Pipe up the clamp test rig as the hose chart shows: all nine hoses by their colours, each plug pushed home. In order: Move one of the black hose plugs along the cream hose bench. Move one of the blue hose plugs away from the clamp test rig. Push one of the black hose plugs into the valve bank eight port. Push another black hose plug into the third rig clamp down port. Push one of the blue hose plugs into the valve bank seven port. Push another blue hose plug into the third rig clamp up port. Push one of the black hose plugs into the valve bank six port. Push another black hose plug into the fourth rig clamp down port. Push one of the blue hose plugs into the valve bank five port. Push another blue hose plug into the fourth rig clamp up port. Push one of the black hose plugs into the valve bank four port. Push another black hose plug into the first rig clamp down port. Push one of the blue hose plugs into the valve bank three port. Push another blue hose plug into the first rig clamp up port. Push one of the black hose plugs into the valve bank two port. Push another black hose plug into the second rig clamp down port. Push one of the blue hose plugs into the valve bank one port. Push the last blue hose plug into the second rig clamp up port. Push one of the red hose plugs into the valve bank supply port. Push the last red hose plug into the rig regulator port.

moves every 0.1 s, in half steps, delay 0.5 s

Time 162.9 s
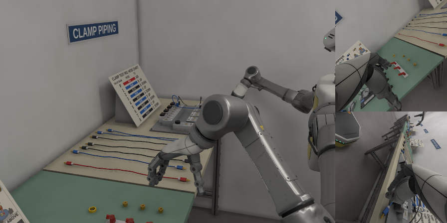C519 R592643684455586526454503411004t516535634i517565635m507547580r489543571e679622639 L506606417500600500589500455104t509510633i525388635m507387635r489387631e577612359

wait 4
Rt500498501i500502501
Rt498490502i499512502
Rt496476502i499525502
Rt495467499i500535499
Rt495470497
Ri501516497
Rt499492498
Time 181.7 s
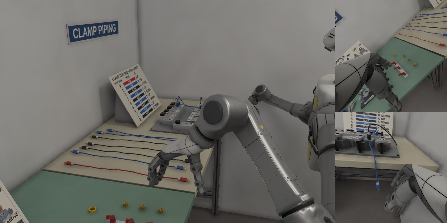C519 R604669694473588461418500557013t516530622i518572624m507547580r489543571e685636631 L506606417500600500589500455104t509510633i525388635m507387635r489387631e577612359

Ri501515498
Rt499492498
hold
Rt500498499
R504496499504496499500t501504500i500497500
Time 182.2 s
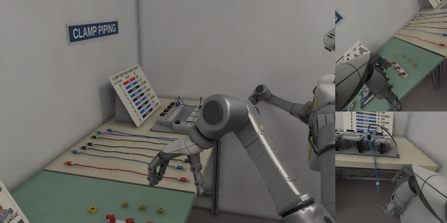C519 R604669694473588461418500557062t510498635i516605636m507547580r489543571e685636631 L506606417500600500589500455104t509510633i525388635m507387635r489387631e577612359

R506494497510490498500t501507501i500493501
R507494495515484495500t502510500i500491500
R509494494521478494500t502510500i500495499
R511492496523474494500t502511500i500497498
R513490494523474492500t502510500i500496499
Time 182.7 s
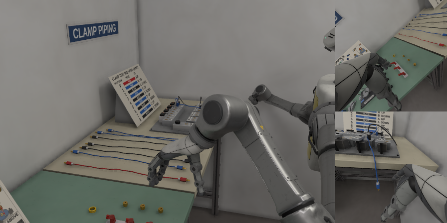C519 R604669694474589462417500556070t509492633i516609635m507547580r489543571e685635631 L506606417500600500589500455104t509510633i525388635m507387635r489387631e577612359

R513490494525474492500t502511501i500493500e507494503
R511490494525474494500t502511500i500490500
R511492492525472494500t502510500i500489500
R511492492525472494500t502508500i500489500
R508492490524472496500t501508500i499489500
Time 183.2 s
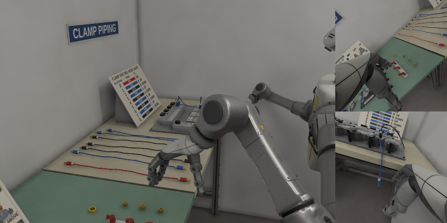C519 R607668693485596475408496538048t512508634i517597635m507547580r489543571e687633631 L506606417500600500589500455104t509510633i525388635m507387635r489387631e577612359

R506492489524472498500t501507500i500489500
R502494489524472498500t501507500i500494500
R500494488522472500500t500501500i500494500
R498492486523472502500t501502500i500496500
R497492484523472502500t500501500i500497500
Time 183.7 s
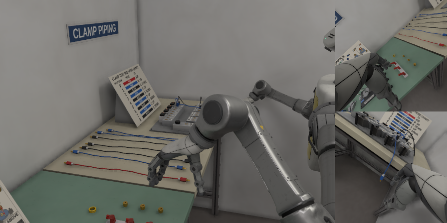C519 R610666693495600495401495513025t514522634i516581636m507547580r489543571e691632631 L506606417500600500589500455104t509510633i525388635m507387635r489387631e577612359

R495494485521470504500t501506499i501494498m500500499r500500499
R491494483521470504500t500501500i500499500m500500501r500500501
R489494484521470506500t500501500i500498500m500500501
R489496482520470509500t500504499i500495499m500500499r500500499e496518490
R487496482520470509500t500499500i499500500m499500500r500501500e494520489
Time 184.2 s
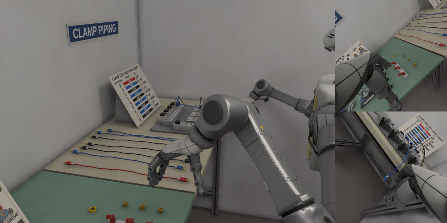C519 R609665690493598516401495486015t515528634i516572636m507547580r489543571e694632630 L506606417500600500589500455104t509510633i525388635m507387635r489387631e577612359

R485496482520470509500t500500501
R485494482520470509500m500500501r500500501
R485494482520470509500i500502500
R487494482520470509500
R487496482518470509500
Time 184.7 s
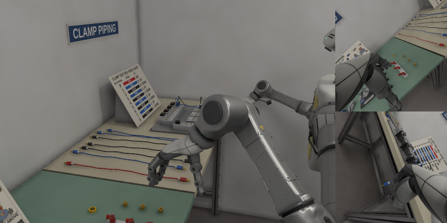C519 R606663687480593531409495458008t516532633i517567635m507547579r489543570e695636627 L506606417500600500589500455104t509510633i525388635m507387635r489387631e577612359

R487496482517470507500
R487496486517474507500
R488496488516478507500
R492496491511482506500
R495496495507488503500
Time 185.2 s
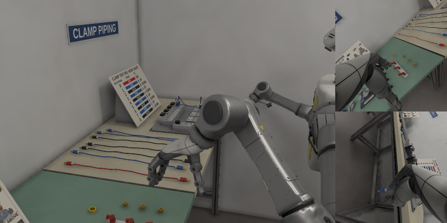C519 R601662683463584540425498434011t515531635i517570635m507547580r489543571e694639626 L506606417500600500589500455104t509510633i525388635m507387635r489387631e577612359

R499498496
hold
R502498498500500500500
hold
hold
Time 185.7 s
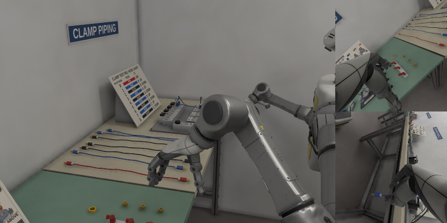C519 R597661680451577541439504421011t515531635i517570635m507547580r489543571e693640625 L506606417500600500589500455104t509510633i525388635m507387635r489387631e577612359

hold
R500516500502500498500
R498534502505500493500
R496548503507502491500e489512496
R495550505506502489500e485512496
R486546511507502491500
R478534516505500493500
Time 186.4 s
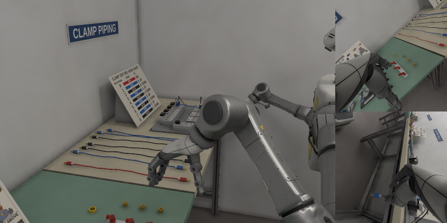C519 R597662680452577542439505421011t515531635i517570635m507547580r489543571e693640625 L506606417500600500589500455104t509510633i525388635m507387635r489387631e577612359

R476520516503500495500
R480508516
R490500510
R497498505
R500498500
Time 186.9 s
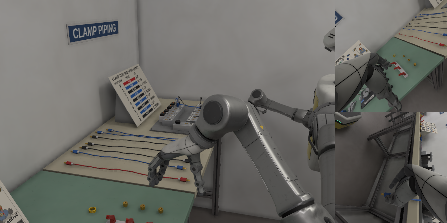C519 R594675683458579546439513422011t515531635i517570635m507547580r489543571e688642625 L506606417500600500589500455104t509510633i525388635m507387635r489387631e577612359

hold
hold
R500498500t501505499i500498500
Rt501507499i500496500
Rt501506500
Ri500496500
